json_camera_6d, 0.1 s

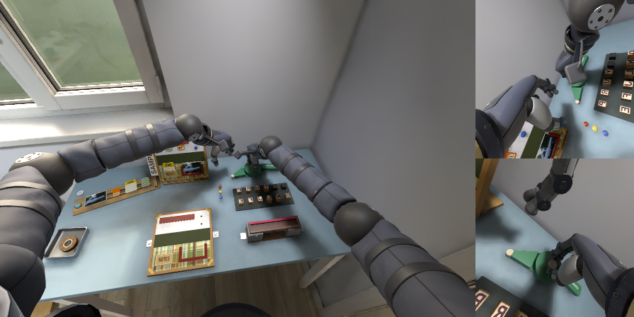R 63 26 832, 0 68 73, -25 -71 66, 13, tips 15 29 124, 24 57 125, 5 56 125, -11 43 56, -22 42 51. L -55 -5 723, 1 68 73, -58 60 -55, 54, tips 15 -12 124, 24 -81 125, 6 -81 125, -10 -40 66, -22 -39 59. Camera 668, 0 -68 -73
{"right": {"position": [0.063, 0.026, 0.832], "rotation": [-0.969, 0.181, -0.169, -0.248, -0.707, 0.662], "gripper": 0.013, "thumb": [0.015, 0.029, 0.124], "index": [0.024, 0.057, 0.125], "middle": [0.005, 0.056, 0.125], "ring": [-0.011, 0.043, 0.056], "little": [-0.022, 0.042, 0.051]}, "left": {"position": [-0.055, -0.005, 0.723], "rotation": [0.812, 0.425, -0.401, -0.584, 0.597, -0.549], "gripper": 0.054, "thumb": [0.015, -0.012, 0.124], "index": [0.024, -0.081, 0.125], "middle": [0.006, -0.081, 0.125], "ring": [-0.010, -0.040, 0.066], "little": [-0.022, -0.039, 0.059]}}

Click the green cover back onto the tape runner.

{"right": {"position": [0.063, 0.027, 0.833], "rotation": [-0.969, 0.181, -0.169, -0.248, -0.707, 0.662], "gripper": 0.000, "thumb": [0.016, 0.049, 0.118], "index": [0.021, 0.047, 0.121], "middle": [0.005, 0.046, 0.120], "ring": [-0.011, 0.043, 0.055], "little": [-0.022, 0.042, 0.051]}, "left": {"position": [-0.055, -0.005, 0.723], "rotation": [0.811, 0.425, -0.401, -0.584, 0.597, -0.549], "gripper": 0.054, "thumb": [0.015, -0.012, 0.124], "index": [0.024, -0.081, 0.125], "middle": [0.006, -0.082, 0.125], "ring": [-0.010, -0.040, 0.066], "little": [-0.021, -0.039, 0.059]}}
